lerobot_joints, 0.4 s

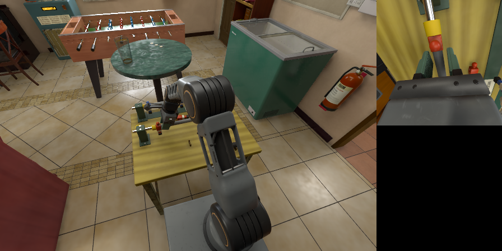R joints -7 38 92 24 51 81, 557 124 92, 0 32 -95, 100 1 0, 33. Torso joints 407. Camera 15 146 692, 63 -17 -75, -26 -97 0
{"j1.pos": -7.3, "j2.pos": 37.7, "j3.pos": 92.0, "j4.pos": 24.0, "j5.pos": 50.7, "j6.pos": 81.1, "grip.pos": 35, "t1.pos": 407.0}

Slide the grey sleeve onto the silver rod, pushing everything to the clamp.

{"j1.pos": -7.3, "j2.pos": 37.6, "j3.pos": 92.1, "j4.pos": 24.1, "j5.pos": 50.6, "j6.pos": 81.0, "grip.pos": 35, "t1.pos": 407.0}
